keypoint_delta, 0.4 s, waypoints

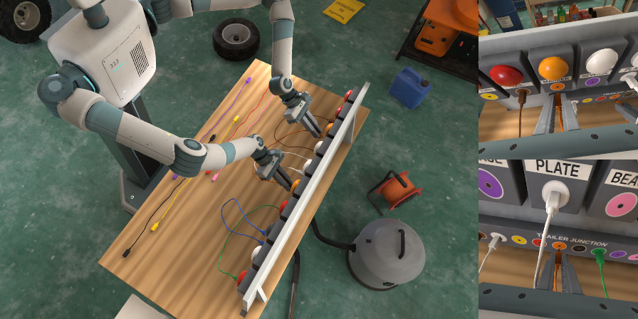R 184 1364 583, 60 71 -37, -52 0 -85, 14. L 291 1231 759, 60 71 -37, -52 0 -85, 14. Base. Camera 1446, -2 89 46, 100 2 0

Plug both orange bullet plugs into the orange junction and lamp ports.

R501502501492500489506500512 L501500499507500512492500488 B500500500
